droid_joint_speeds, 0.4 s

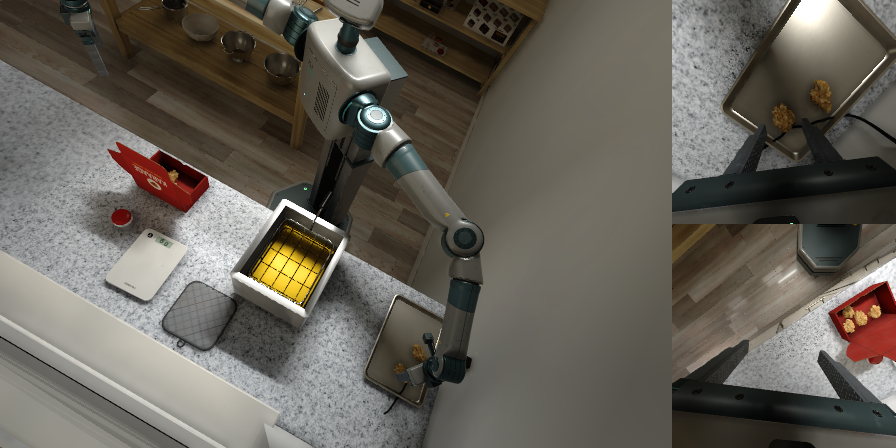R joints 110 44 -105 70 -77 94 -147, 705 -403 338, 0 -1 -100, 15 99 -1, 128. L joints 85 99 -113 53 -72 68 -149, 224 930 73, 0 0 -100, -98 18 0, 65. Torso joints 851. Base. Camera 677 741 1214, -38 -30 -87, -85 49 20

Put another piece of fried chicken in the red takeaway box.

[0.00, 0.00, 0.00, 0.00, 0.00, 0.00, 0.00, 0.00, 0.00, 0.01, 0.02, 0.04, -0.02, 0.00, 0.03, 0.49, 0.000, 0.000, 0.000, 0.000]
